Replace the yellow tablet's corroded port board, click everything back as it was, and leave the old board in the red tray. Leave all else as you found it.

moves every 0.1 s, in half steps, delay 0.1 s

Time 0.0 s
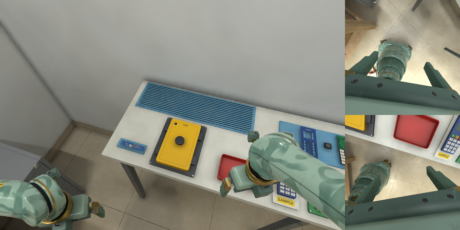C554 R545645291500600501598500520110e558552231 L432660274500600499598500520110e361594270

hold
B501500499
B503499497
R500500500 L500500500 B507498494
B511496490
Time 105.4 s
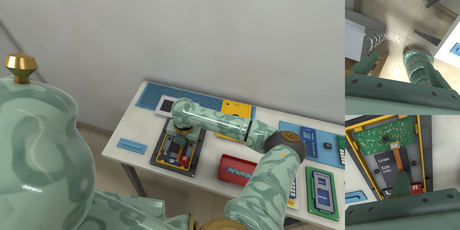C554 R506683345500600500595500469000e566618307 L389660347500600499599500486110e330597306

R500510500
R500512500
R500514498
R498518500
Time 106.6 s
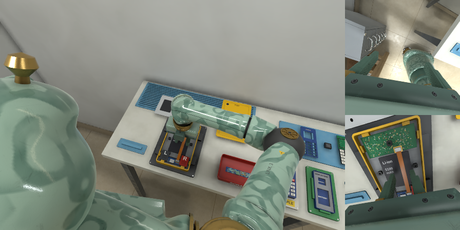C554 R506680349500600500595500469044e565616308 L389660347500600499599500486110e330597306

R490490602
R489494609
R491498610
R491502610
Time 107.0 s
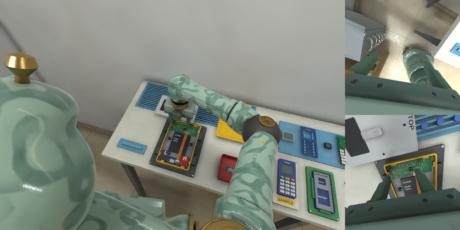C554 R503679370500600499595500468059e554615316 L389660347500600499599500486110e330597306

R490506605
R492512588
R494516568
R497512540
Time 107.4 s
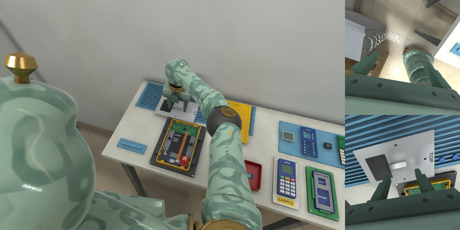C554 R502681390500600498595500468059e531615324 L389660347500600499599500486110e330597306

R498504514504500498500
hold
hold
R500510500
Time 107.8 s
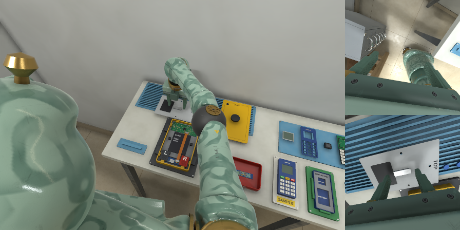C554 R501682394500600500595500468059e521615325 L389660347500600499599500486110e330597306

R500518500
R500518500
R502514500
hold
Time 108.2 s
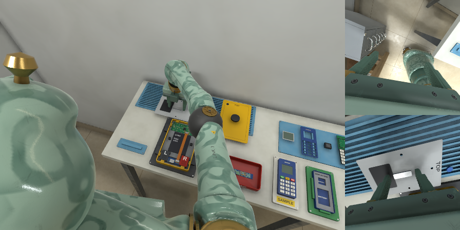C554 R501685394500600500595500468059e519616325 L389660347500600499599500486110e330597306

hold
hold
R500500500500500500460
R500500500500500500460
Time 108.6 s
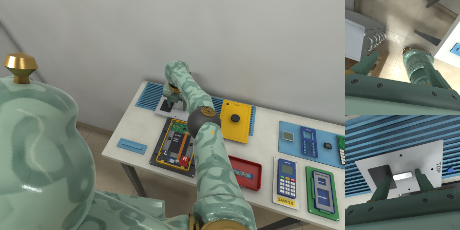C554 R502686394500600500595500468059e518617325 L389660347500600499599500486110e330597306

R498498498500500500460
R500498498500500500490
R502498498500500500490
R500498500500500500490
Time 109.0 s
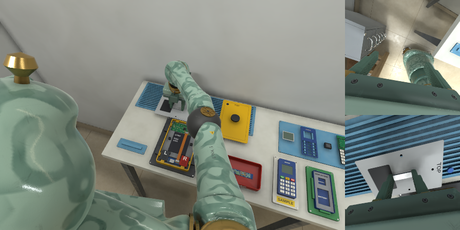C554 R501686394500600500595500468043e518617325 L389660347500600499599500486110e330597306

hold
hold
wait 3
R500494498
R500488498
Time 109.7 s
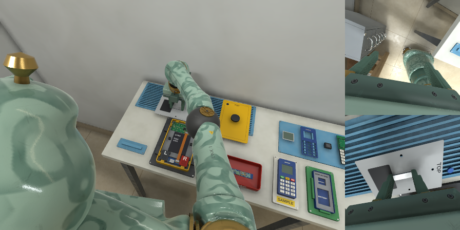C554 R501686394500600500595500468043e517616325 L389660347500600499599500486110e330597306

R500482500
R498478496500496500500
R501480476500476500500
R504482452500454502500
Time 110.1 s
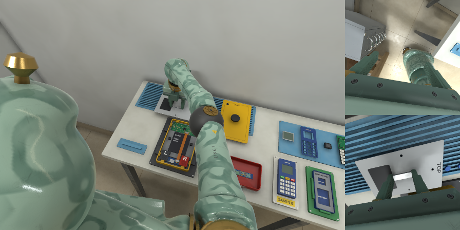C554 R501683394500600500595500469043e521616325 L389660347500600499599500486110e330597306

R505488426498430502500
R505490408498412502500
R504494400498404502500
R504498396498400500500e579510461
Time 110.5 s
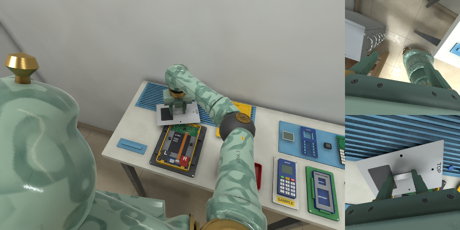C554 R502680380500600501599500516043e542618320 L389660347500600499599500486110e330597306

R504502396498402500500
R504504398496404500500
R504510412496414502500
R504514430498428502500
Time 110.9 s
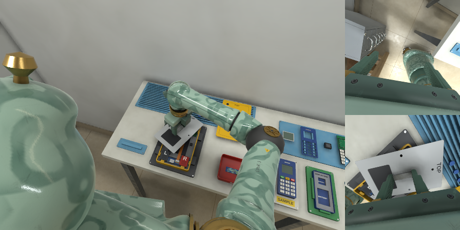C554 R503680358500600501563499578043e558621311 L389660347500600499599500486110e330597306

R501512458498454500500
R500504482
R498500496
R500500500500500500500
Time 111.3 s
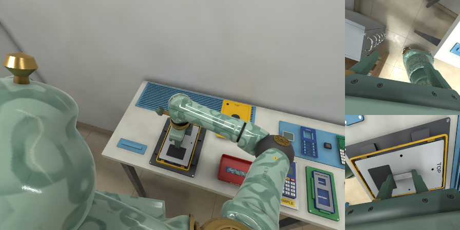C554 R503682349500600500532500595043e562624307 L389660347500600499599500486110e330597306

hold
hold
hold
R498502500
R498506500
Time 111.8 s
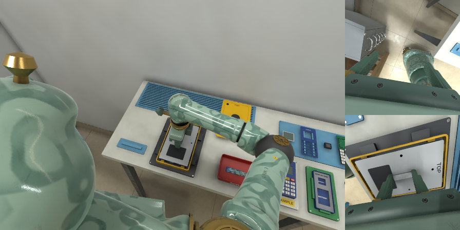C554 R503682349500600500532500595043e562624307 L389660347500600499599500486110e330597306

R500506498
R500504498
R500502500
R500502500500500500515
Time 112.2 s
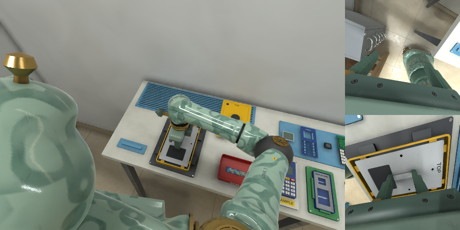C554 R503684349500600500532500595043e562624307 L389660347500600499599500486110e330597306

R500502500
hold
hold
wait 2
R500488500
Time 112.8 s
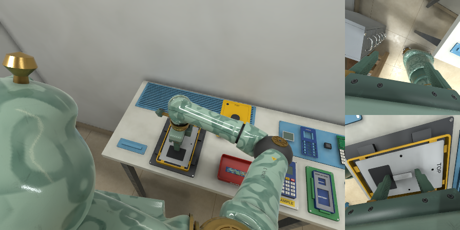C554 R503684349500600500532500595058e562625307 L389660347500600499599500486110e330597306

R504478502500500500464
R518476516
R534482534
R552488554
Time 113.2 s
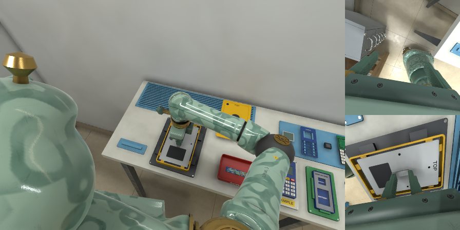C554 R505681350500600500532500595022e563623307 L389660347500600499599500486110e330597306

R563492564
R566496568
R568500571
R566504568
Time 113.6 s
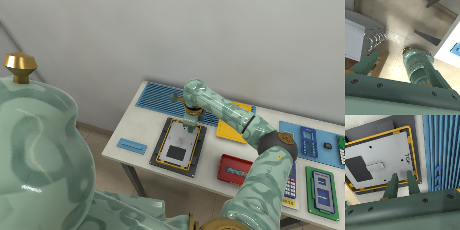C554 R517679363500600499532501595022e563621308 L389660347500600499599500486110e330597306

R566506568
R556514557
R541518543
R521512523
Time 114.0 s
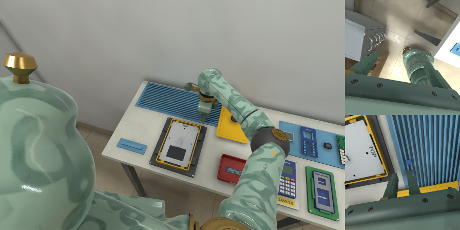C554 R531681377500600499532501595022e559621311 L389660347500600499599500486110e330597306

R507504507
hold
hold
R500510500
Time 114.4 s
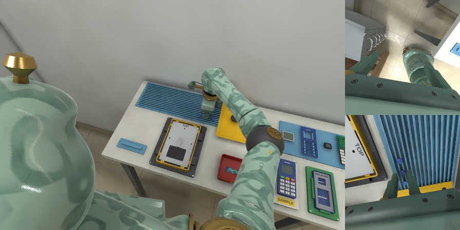C554 R534682380500600500532500595022e557621312 L389660347500600499599500486110e330597306

R500518500
R500516500
R500510498
R498506498
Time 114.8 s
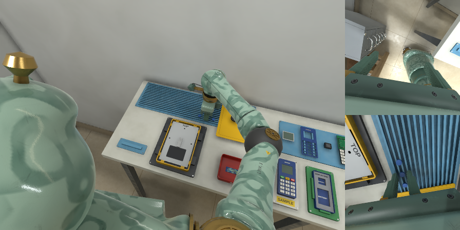C554 R534685380500600500532500595022e556622312 L389660347500600499599500486110e330597306

hold
hold
R500498500500500500478
hold
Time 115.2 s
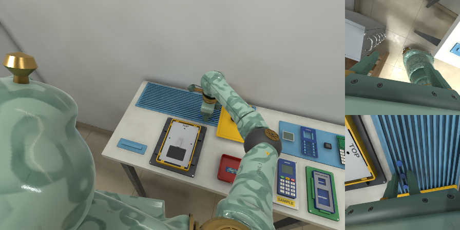C554 R534686380500600500532500595022e556623312 L389660347500600499599500486110e330597306

hold
hold
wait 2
R500496500
R500492500
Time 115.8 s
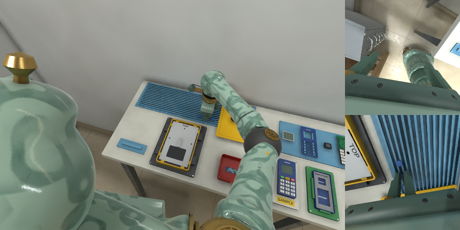C554 R534686380500600500532500595010e556623312 L389660347500600499599500486110e330597306

R500486498
R498484496
R483480488
R464478478
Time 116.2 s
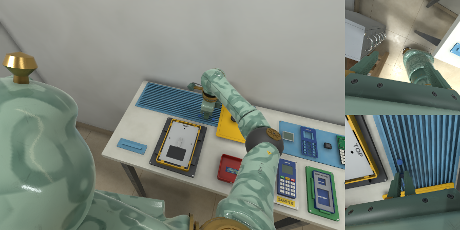C554 R533683380500600500532500595010e557622312 L389660347500600499599500486110e330597306

R446480465
R433488458
R427494455
R429502455
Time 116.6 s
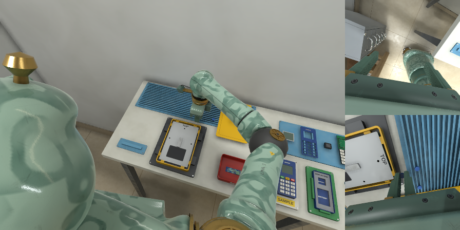C554 R521680373501600500532500595010e559621311 L389660347500600499599500486110e330597306

R438510460
R455514472
R474510485
hold
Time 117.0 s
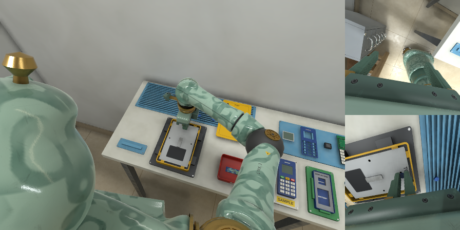C554 R509682365500600500532500595010e557623311 L389660347500600499599500486110e330597306

hold
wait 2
R500502498
R502504498
R502504498
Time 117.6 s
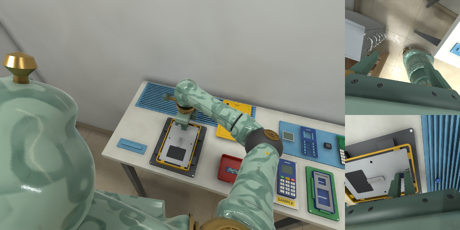C554 R509682365500600500532500595010e557623311 L389660347500600499599500486110e330597306

R500504500
R500504500
R500504500
R500502498
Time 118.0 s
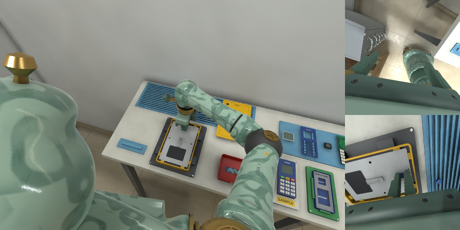C554 R509683365500600500532500595010e557624311 L389660347500600499599500486110e330597306

hold
hold
R500508500
R500514500
R500522498
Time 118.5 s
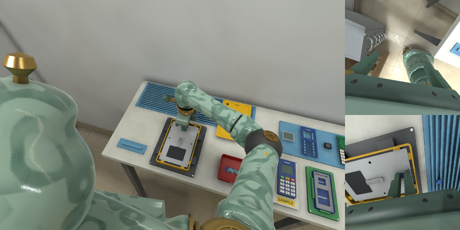C554 R509684365500600500532500595010e556624311 L389660347500600499599500486110e330597306

R500526498500500500500
R500528498
hold
hold
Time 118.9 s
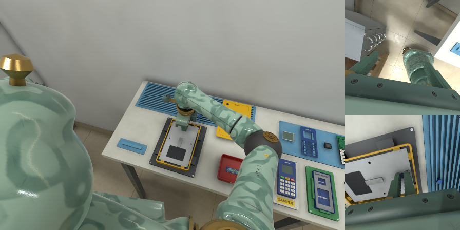C554 R509684365500600501532499595010e556625311 L389660347500600499599500486110e330597306

R500514498
R500502498500500500513
R500500500
R500498500
